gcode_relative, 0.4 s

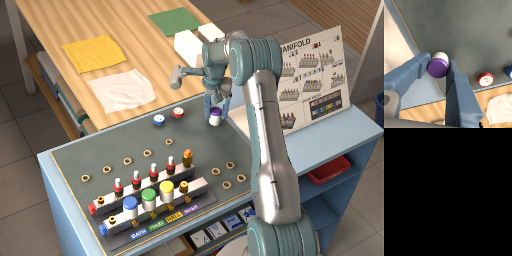R 633 -224 49, -1 0 -100, 58 81 0, 39. Base. Camera -330 502 1172, 59 -40 -70, -52 -85 5

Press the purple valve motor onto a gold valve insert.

G91 G1 X-20.1 Y23.0 Z75.1 A0.1 B-0.1 C-1.5 S35.0
